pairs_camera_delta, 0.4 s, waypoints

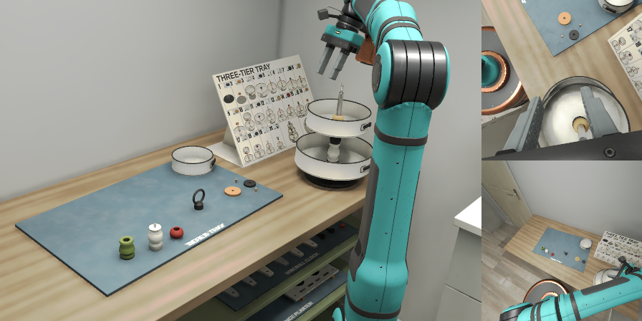R 236 -240 1459, -39 90 21, -50 -39 77, 45. Camera 1497, 4 -90 -43

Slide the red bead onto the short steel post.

position x=-124 y=+86 z=-76 rotation rx=+0.0 ry=+0.0 rz=+0.1
